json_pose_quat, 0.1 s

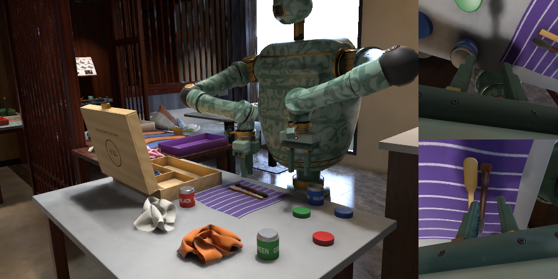R 345 -7 65, -1 0 -100, -96 -29 1, 28. L 309 186 106, 0 0 -100, 13 -99 0, 43. Base. Camera 1170 835 437, -61 -77 -21, -78 63 -5
{"right": {"position": [0.345, -0.007, 0.065], "rotation": [0.002, 0.804, -0.595, -0.005], "gripper": 0.028}, "left": {"position": [0.309, 0.186, 0.106], "rotation": [0.000, 0.998, 0.067, 0.001], "gripper": 0.043}, "base": [0.000, 0.000, 0.000]}

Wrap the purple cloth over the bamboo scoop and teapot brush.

{"right": {"position": [0.340, -0.017, 0.068], "rotation": [0.002, 0.846, -0.534, -0.005], "gripper": 0.029}, "left": {"position": [0.307, 0.180, 0.104], "rotation": [0.000, 0.998, 0.060, 0.001]}}
